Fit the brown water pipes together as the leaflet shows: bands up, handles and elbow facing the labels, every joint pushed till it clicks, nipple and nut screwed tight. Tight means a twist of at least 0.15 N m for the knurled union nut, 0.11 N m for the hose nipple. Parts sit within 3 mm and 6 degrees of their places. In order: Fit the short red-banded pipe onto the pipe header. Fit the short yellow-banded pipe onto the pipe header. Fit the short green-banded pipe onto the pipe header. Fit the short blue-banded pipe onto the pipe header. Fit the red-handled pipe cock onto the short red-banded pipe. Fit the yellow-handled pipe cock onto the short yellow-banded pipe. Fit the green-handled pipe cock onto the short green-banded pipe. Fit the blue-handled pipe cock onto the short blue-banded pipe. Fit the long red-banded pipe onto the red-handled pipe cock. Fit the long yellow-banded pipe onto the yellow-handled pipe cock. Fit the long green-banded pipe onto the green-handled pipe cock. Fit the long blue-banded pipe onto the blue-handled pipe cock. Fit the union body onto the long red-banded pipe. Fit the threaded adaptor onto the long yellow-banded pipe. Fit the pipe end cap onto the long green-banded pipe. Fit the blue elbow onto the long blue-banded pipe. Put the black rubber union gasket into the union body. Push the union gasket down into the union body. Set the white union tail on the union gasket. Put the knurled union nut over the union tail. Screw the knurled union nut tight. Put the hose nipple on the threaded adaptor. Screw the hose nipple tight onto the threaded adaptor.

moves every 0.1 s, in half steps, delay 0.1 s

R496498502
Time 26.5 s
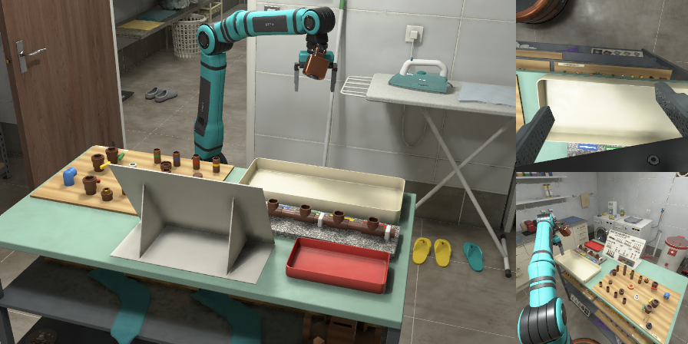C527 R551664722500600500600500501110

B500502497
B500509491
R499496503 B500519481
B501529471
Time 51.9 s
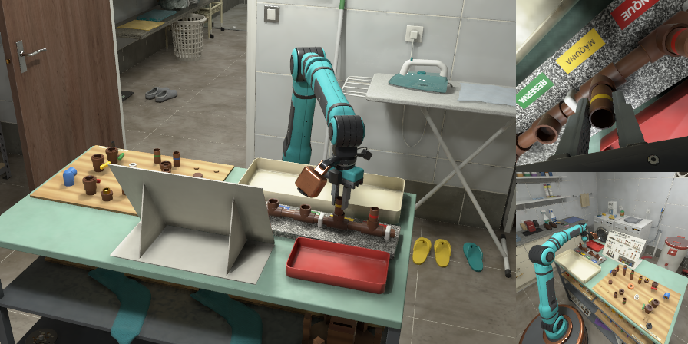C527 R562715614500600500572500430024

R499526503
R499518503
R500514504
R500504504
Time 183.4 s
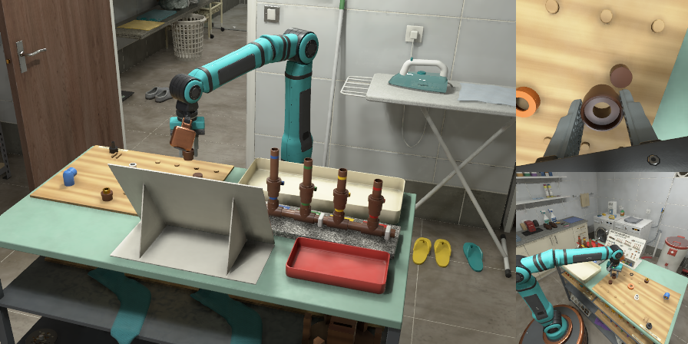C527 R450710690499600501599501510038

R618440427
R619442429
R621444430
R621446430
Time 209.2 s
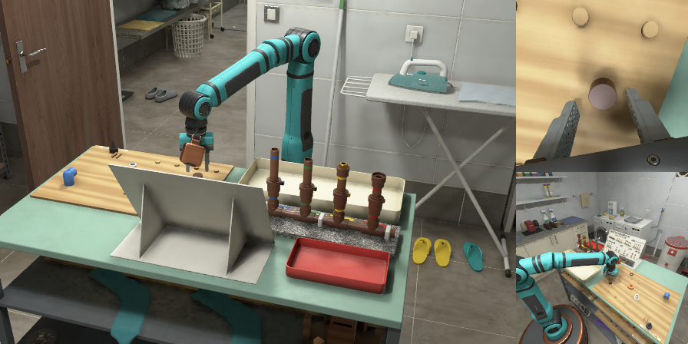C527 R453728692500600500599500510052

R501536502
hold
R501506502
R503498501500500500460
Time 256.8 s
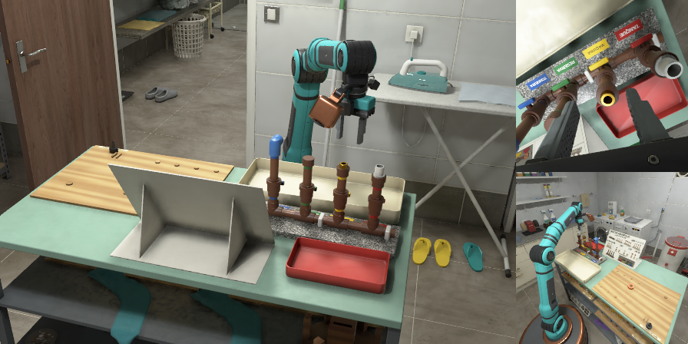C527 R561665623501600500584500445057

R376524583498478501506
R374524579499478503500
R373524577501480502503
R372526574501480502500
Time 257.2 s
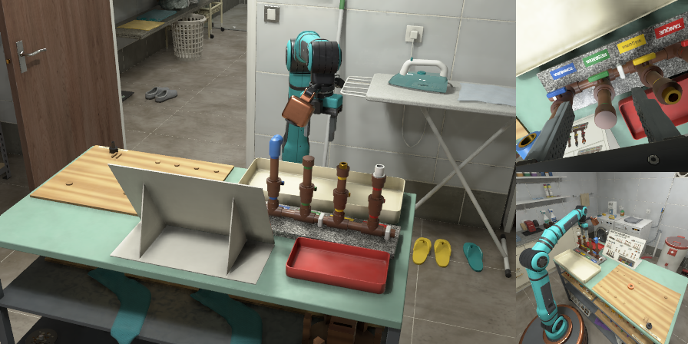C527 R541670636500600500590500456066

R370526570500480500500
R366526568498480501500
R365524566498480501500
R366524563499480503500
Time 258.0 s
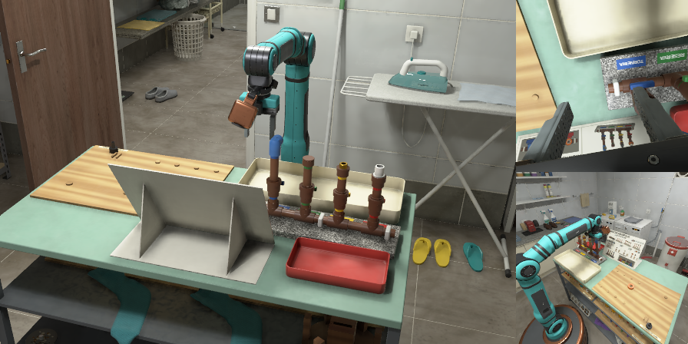C527 R498679655501600500597499477066

R366540554499478503500
R366546554499480503500
R367548552501480502500
R369554551501480502500
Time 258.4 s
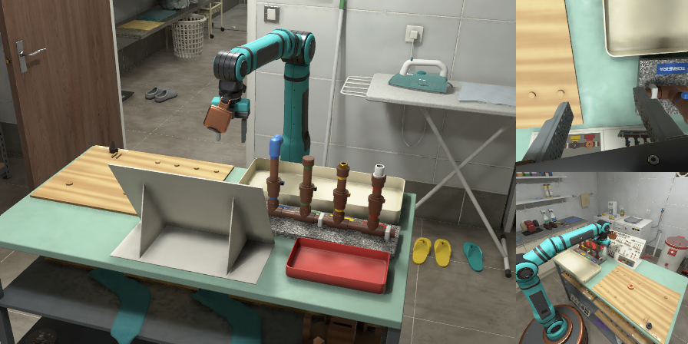C527 R477687663500600500599500489066

R369556548500480500500
R371560547500480500500
R371562547500480500500
R373564546501480502500
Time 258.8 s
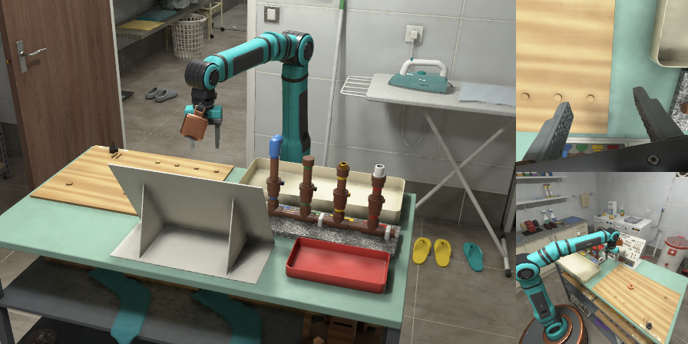C527 R457696671501600500600499500066

R373566546499480503500
R375568545499480503500
R374570543501480502500
R376570543501480502500
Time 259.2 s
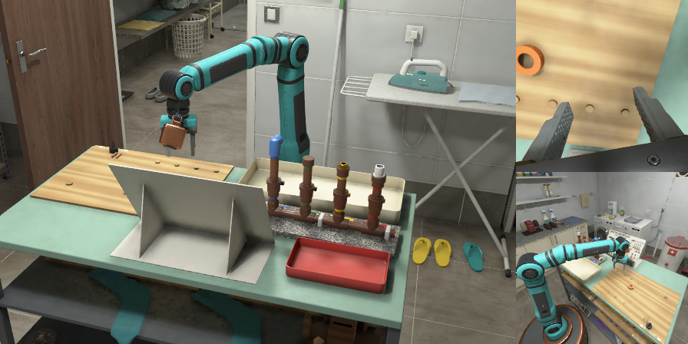C527 R436707678501600499599499511066

R377572542501482502500
R385574540501482502500
R397574536501484502500
R422566527501484502500
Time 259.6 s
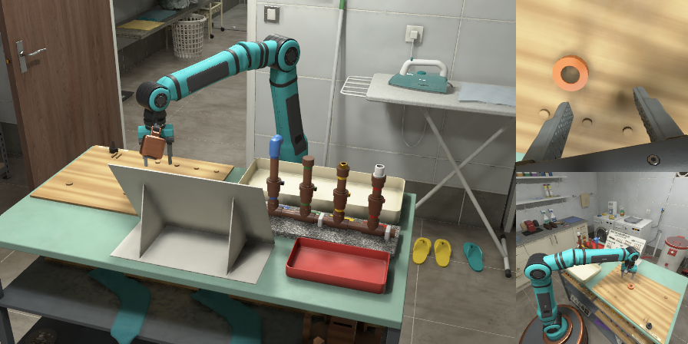C527 R417719684501600500598499521066

R448554518498488501500
R474532511498492501500
hold
R498504501501498502500
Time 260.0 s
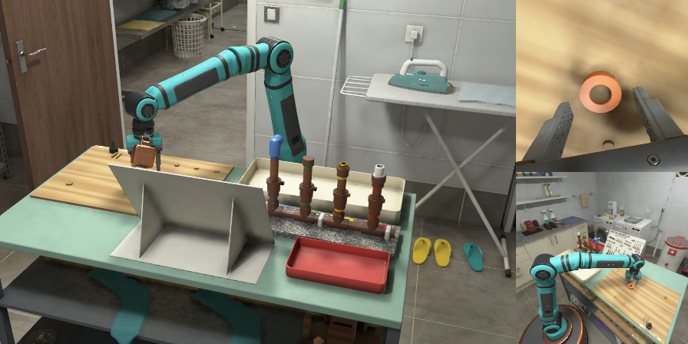C527 R411726686501600499596500527066

R500500500
hold
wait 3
R504498498
hold
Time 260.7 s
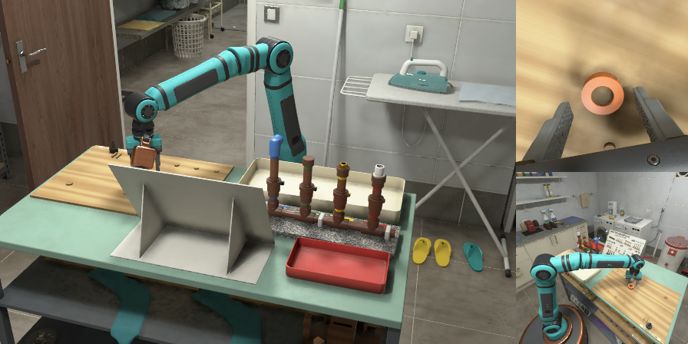C527 R410726686500600500596500527066

hold
hold
hold
R503512501
R503528501
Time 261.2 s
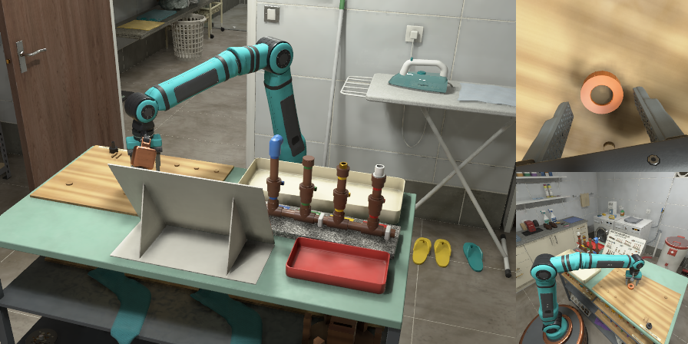C527 R411727686500600500596500527066

R503542501
R500542500
R501530502
hold
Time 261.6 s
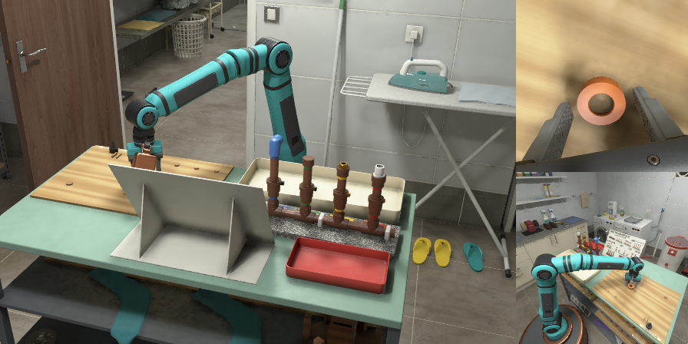C527 R411733685500600500596500527066

hold
R503498501500500500460
R503498501500500500460
R503498501500500500460
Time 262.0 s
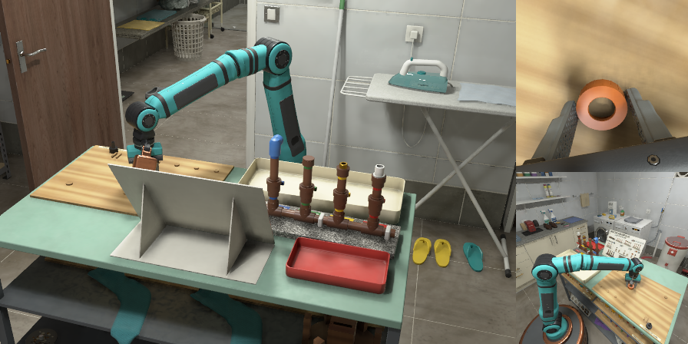C527 R411734686500600500596500527049

R503498501500500500490
R503496501500500500490
R504482500500498500490
R512466501500492500500
R535446502500480500500
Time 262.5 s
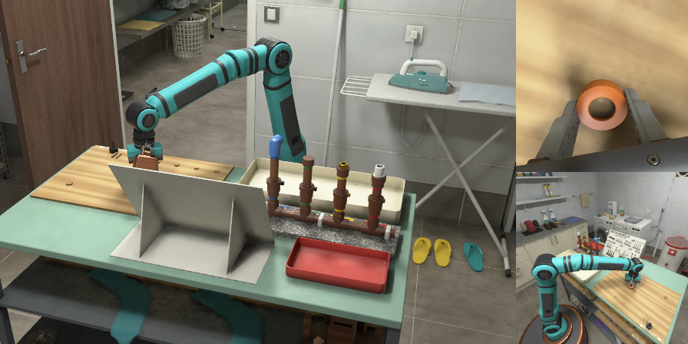C527 R411732685500600500596500528049

R563434503500468500500
R596432502500460500500
R619432503500456500500
R635438504499452498500
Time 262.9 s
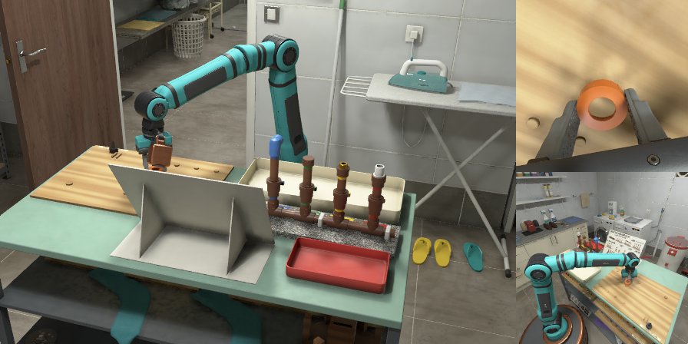C527 R423722686500600500589500546049

R642442505499450498500
R644444504499448498500
R645444501499448498500
R643444497500448500500
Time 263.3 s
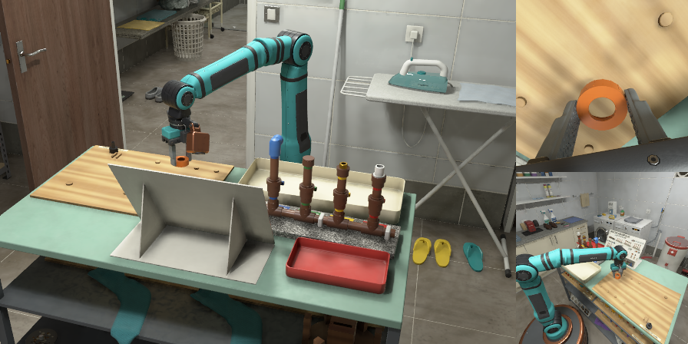C527 R446714686499600500572501569049

R642446491499448498500
R639446486501448497500
R638448480501448497500
R637450473501448497500
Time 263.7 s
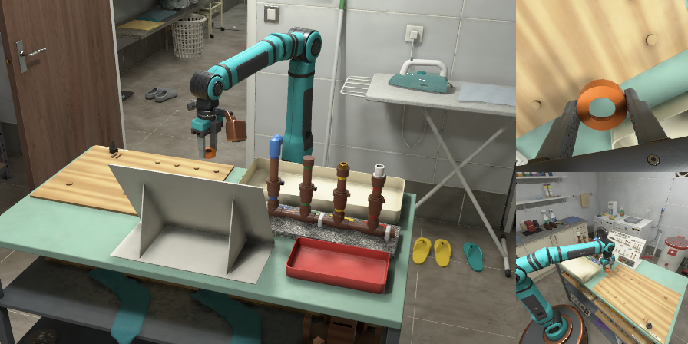C527 R468705684500600500549500587049

R638450466499448498500
R637450460499446498500
R636452454499446498500
R634452446499446498500
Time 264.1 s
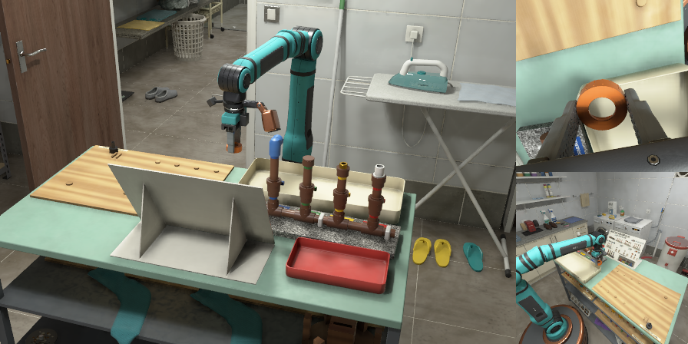C527 R489698678499600500522500598049

R633454439499448498500
R630456434499448498500
R630456430499448498500
R628456426501448497500
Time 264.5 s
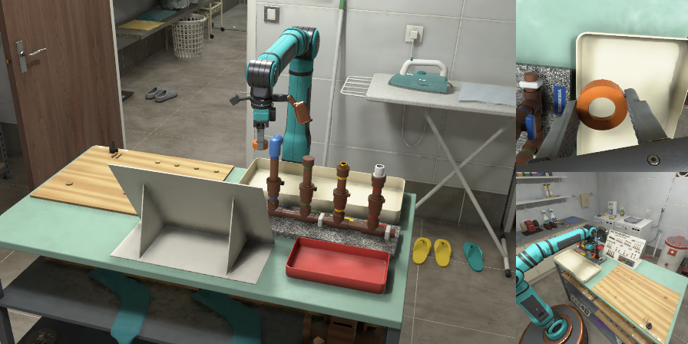C527 R510691668499600500493500600049

R627456420502448499500
R626458416500448500500
R623460415499446498500
R622460414499446498500
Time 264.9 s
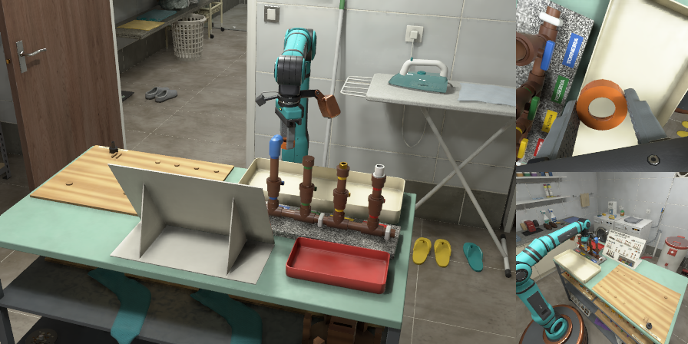C527 R530684656499600500465500594049

R618460411499446498500
R616462408499448498500
R613462405499448498500
R612464403499448498500
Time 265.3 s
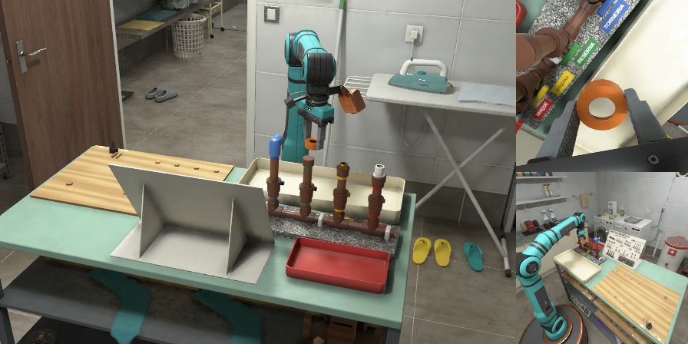C527 R549678641500600500439500579049

R609464402500448500500
R608464401500448500500
R607464399500448500500
R608466396499450498500
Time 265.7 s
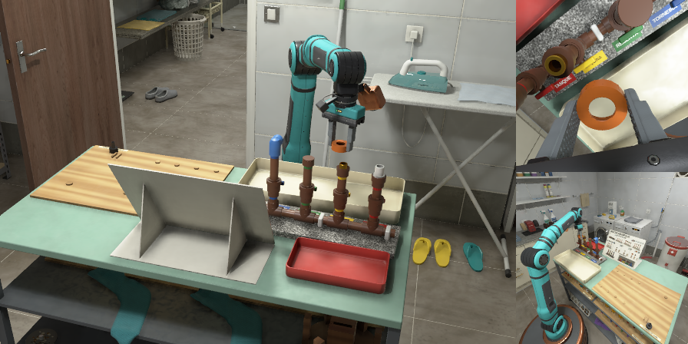C527 R566673625500600500419500559049

R606470397499454498500
R596480407499456498500
R583490421500458500500
R557502445500464500500
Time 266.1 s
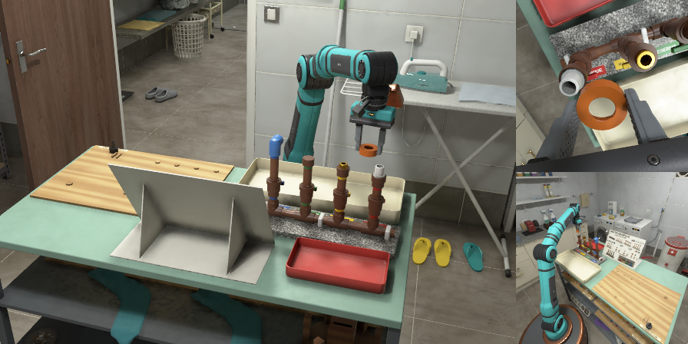C527 R582669610500600500407500536049

R535510468500474500500
hold
R504504498497492499500
hold
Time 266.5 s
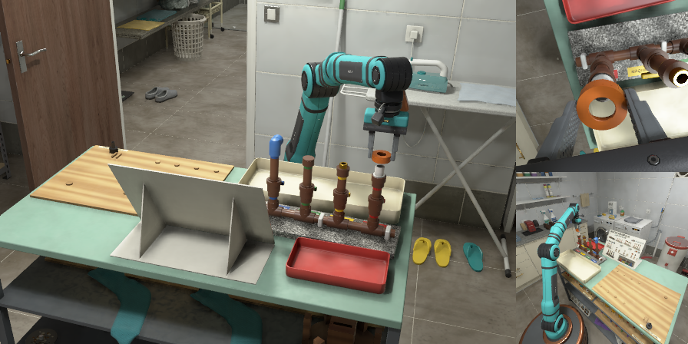C527 R586671605500600500403500525049

hold
R501498502500500500500
hold
R500506504
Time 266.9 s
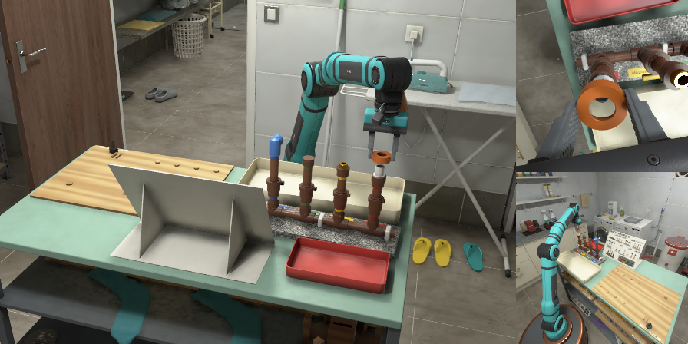C527 R586671605500600500403500525049

R500520504
R498532505
R500542504
R499544503
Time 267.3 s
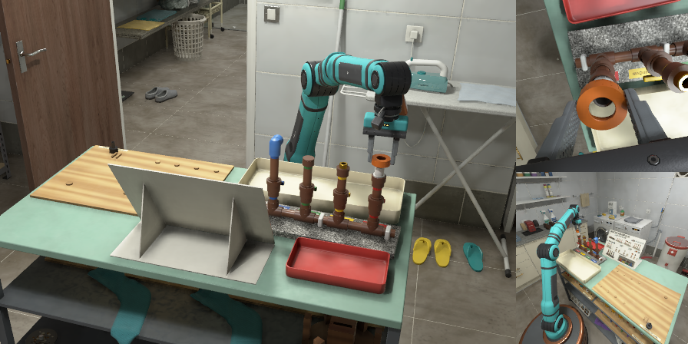C527 R586675605500600500403500525049

R500546504
R499540503
R500532504
R501520502500524500500
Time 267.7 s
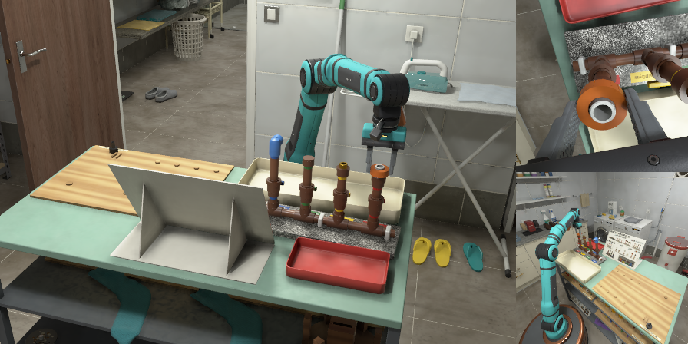C527 R586683605500600500403500525049

R500510504500566500500
R501504502500606500500
R501502502500632500500
R501502502500640500500
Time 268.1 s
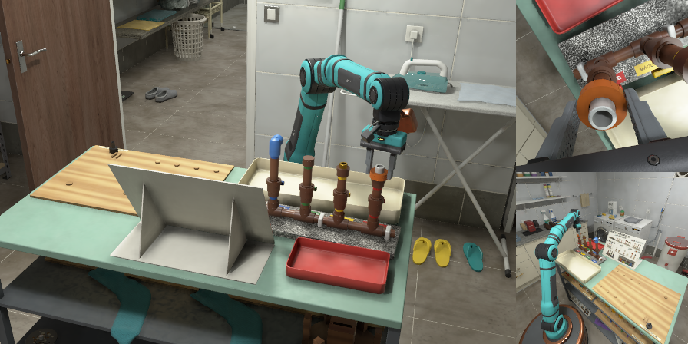C527 R586684605500600500424500565049

R501502502500644500500
R501502502500644500500
R501502502498644501500
R501502502498644501500
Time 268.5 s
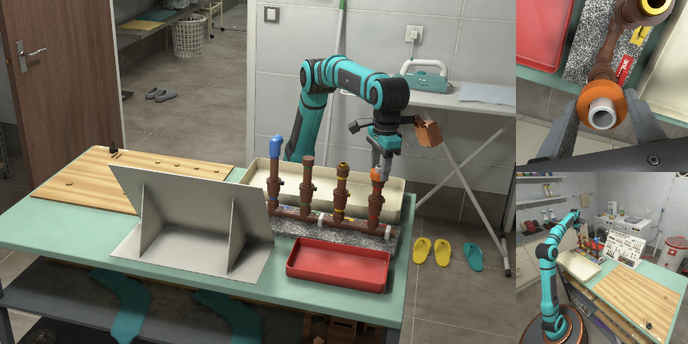C527 R586684605500600501493499600049

R501502502498644501500
R499502503497644499500
R499502503497644499500
R501502502498644501500
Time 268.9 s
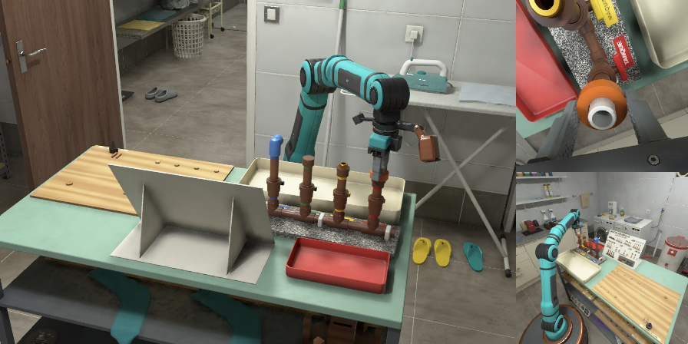C527 R586684605500600500566500575049

R501502502500644500500
R501502502500646500500
R501502502498646501500
R501502502498644501500
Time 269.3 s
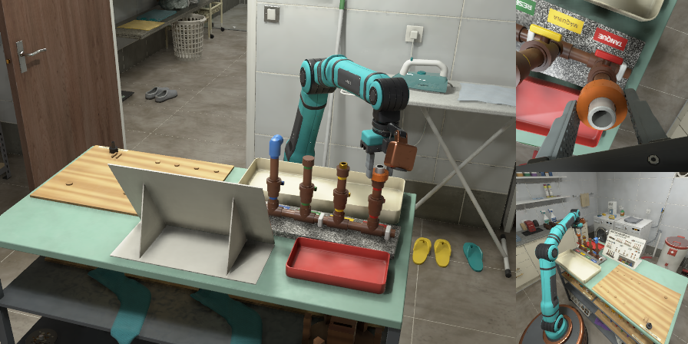C527 R586684605500600500600500505049

R501502502498644501500
R501502502500644500500
R501502502500644500500
R501502502500644500500
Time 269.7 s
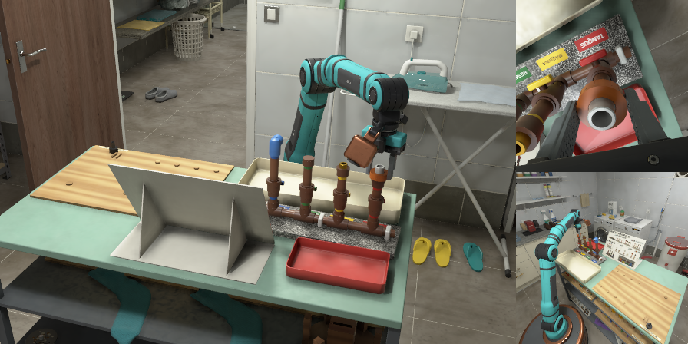C527 R586684605500600500574500432049

R501502502500644500500
R501502502500644500500
R501502502500644500500
R501502502500644500500
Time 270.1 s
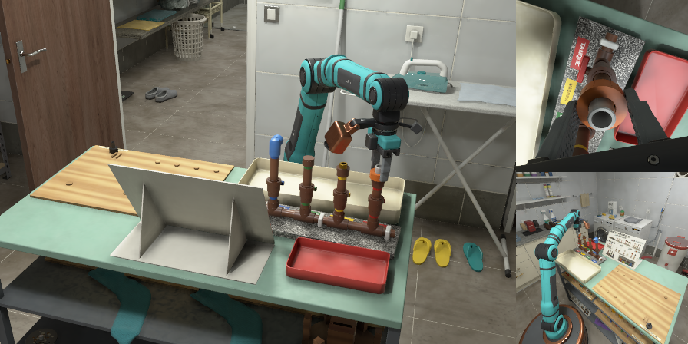C527 R586684605500600500503500400049

R501502502500644500500
R501502502500644500500
R501502502500644500500
R501502502500622500500
